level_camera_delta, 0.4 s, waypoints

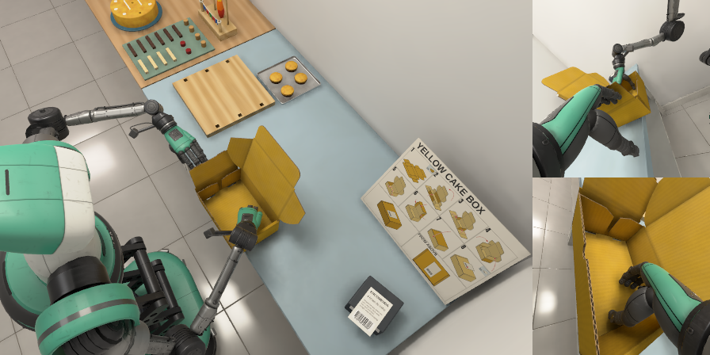R -75 1187 468, 1 100 3, 7 -3 100, 58, tips 15 10 124, 19 81 125, 4 84 125, -13 86 122, -27 84 111. L -262 1099 652, 31 88 -35, -60 47 65, 96, tips 15 12 123, 21 -102 125, 5 -99 126, -13 -107 122, -28 -102 103. Base. Camera 1965, 0 88 48, 100 1 0

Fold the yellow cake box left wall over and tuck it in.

R497515498496499501507t500498501i503506501m500502500l499505499 L503499498500500500500t500500501i500491496m498487497r500500500l499498498 B500500500
